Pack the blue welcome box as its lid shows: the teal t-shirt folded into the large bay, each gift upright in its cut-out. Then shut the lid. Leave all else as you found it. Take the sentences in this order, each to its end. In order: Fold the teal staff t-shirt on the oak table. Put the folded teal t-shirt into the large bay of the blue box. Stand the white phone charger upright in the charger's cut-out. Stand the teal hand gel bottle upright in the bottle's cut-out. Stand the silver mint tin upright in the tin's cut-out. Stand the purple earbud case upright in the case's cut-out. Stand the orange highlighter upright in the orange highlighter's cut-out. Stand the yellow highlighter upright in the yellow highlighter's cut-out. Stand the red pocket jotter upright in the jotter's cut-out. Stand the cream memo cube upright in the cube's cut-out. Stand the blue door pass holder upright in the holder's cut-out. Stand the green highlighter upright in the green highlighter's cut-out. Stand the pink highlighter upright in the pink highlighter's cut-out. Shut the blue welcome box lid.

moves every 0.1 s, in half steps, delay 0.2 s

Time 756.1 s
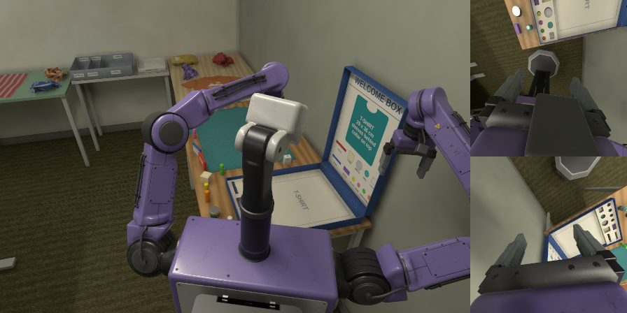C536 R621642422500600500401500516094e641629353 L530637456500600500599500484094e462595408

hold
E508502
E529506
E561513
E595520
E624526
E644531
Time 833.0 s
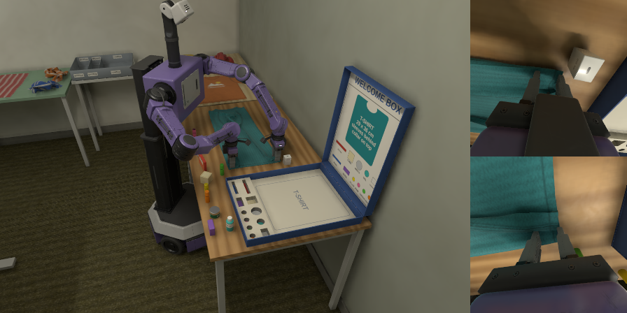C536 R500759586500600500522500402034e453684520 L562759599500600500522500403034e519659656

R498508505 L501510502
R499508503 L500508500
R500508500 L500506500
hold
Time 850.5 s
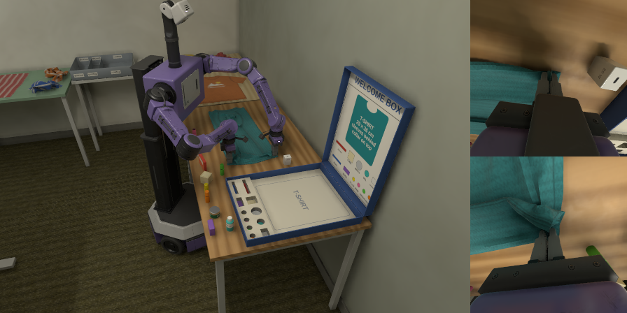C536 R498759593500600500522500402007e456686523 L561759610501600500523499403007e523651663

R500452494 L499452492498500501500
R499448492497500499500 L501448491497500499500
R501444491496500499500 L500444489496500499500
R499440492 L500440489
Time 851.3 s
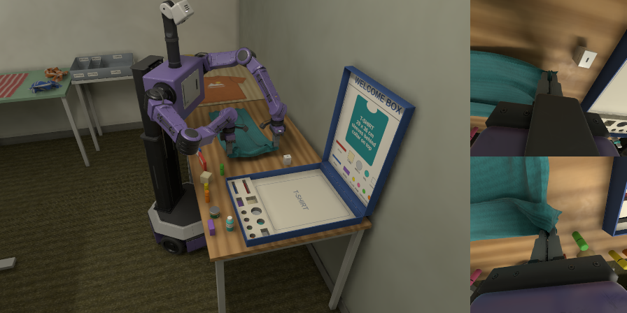C536 R498740590501600496523496403007e457675519 L561740607501600496523496403007e521638667

R505430479494500500500 L505430479496502499500
R506432476493500498500e497462492 L506432475493502498500
R506432475493500498500e495464493 L507430472493500498500
R506432475493500498500 L506432475493500498500
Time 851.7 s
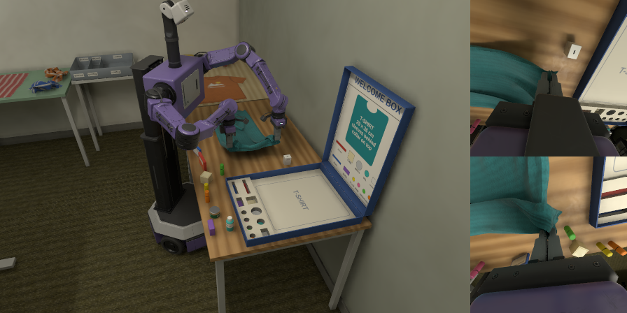C536 R498727587502600493523493403007e457667518 L562727603502600493522493403007e520633668

R505430473494500500500 L506430475493500498500
R506432475494500500500 L504432475493500498500
R504434475493500498500 L506434475493500498500
R505436477491500499500 L506436475494500500500e494488502
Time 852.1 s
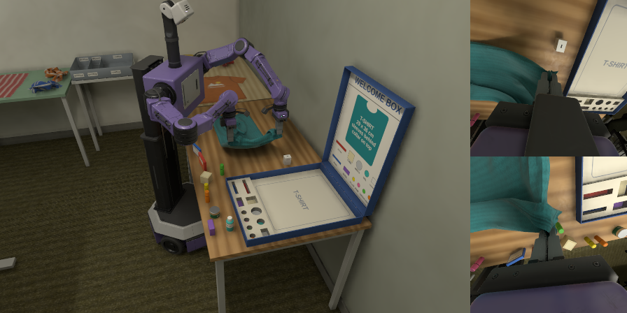C536 R499715582503599489522489403007e455660516 L563715599503599489522488403007e518628669

R505438477 L506438476494500500500e495490504
R506440476494500500500 L505440479494500500500e494490502
R505444479493500498500 L505444479493500498500e493488498
R503448480 L503446480e492490496
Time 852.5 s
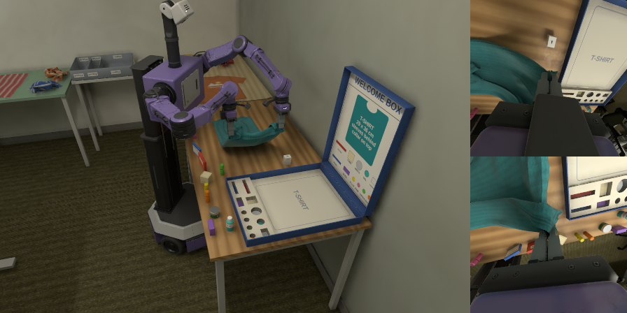C536 R500704578504599485522485404007e454653515 L564704594503599485523484404007e517626669

R504450482495500498500 L503450480495500498500
R504456482496500499500 L502456482
R503460486496500499500 L503462486496500499500
R502468489496500499500 L504466488496500499500
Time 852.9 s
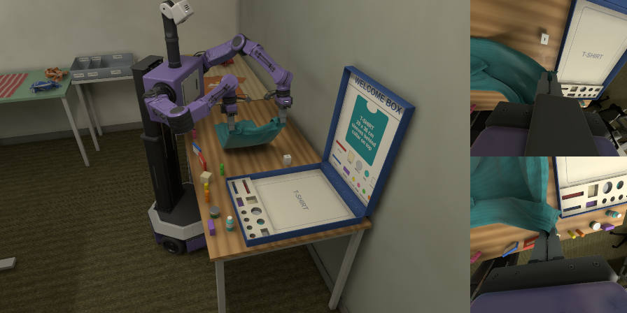C536 R501696575505598483522482404007e452649515 L565696591504598482522482404007e516624668

R503472490496500499500 L503472490
L502482493497500499500
R501492497
hold
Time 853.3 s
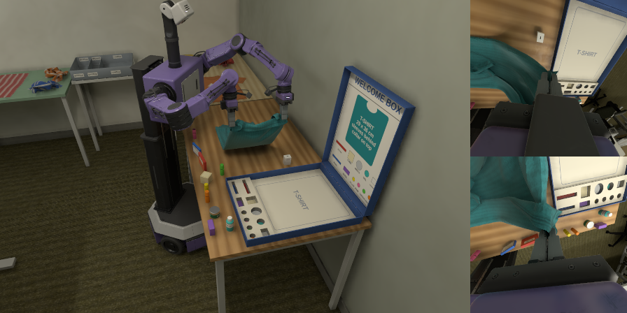C536 R502690573505598480522480405007e451644515 L565690589505598480522480405007e515623668

hold
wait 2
R500494494 L501494496
R502488487 L502488489497500499500
R503482480497500499500 L503482480
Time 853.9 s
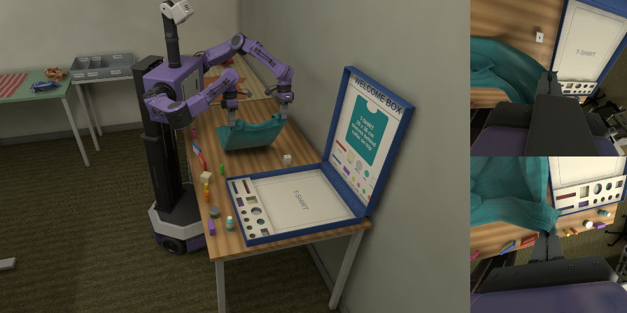C536 R502689572505598480522479405007e451644515 L565689589505598480522479405007e514623667

R504478475496500499500 L503478473496502499500
R505476473 L504476471
R505476473496500499500 L505474473496500499500
R504478475 L504478475
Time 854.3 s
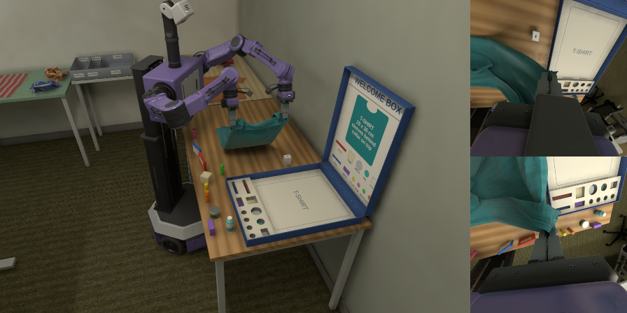C536 R502686568505597478522478405007e448641515 L566686585505597478522478405007e514625664

R503482480 L503482480
R502488489497500499500 L502490489497500499500
hold
L502498499
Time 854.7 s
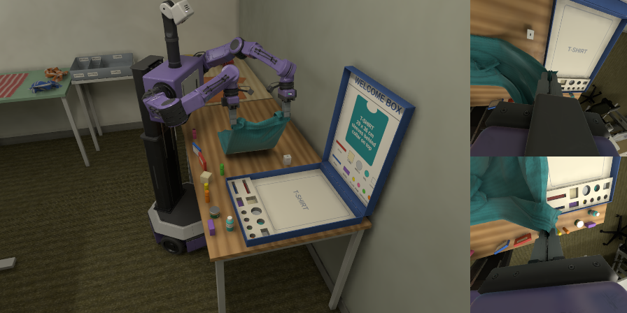C536 R503683565505597477522477405007e446640514 L567683581505597477522477405007e513626661

hold
hold
hold
R497506510503500501500 L495506510503500501500
R494514524505500502500 L494514524504500501500
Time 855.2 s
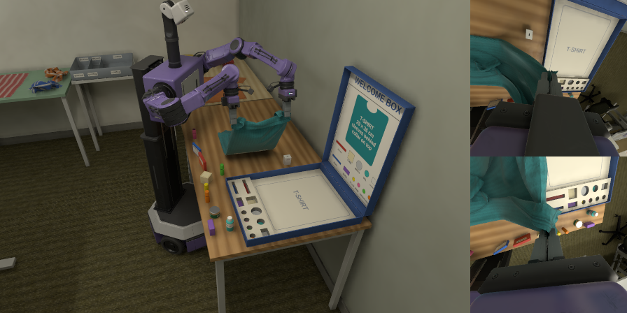C536 R503682565506597476522476405007e446639514 L567682581506597476522476406007e513627660

R489522540510500503500 L491522539509500501500
R486528550511500502500 L488526551511500502500
R486532556513500502500 L484530557512500504500
R485534559514500503500 L486534560514500503500e507484536
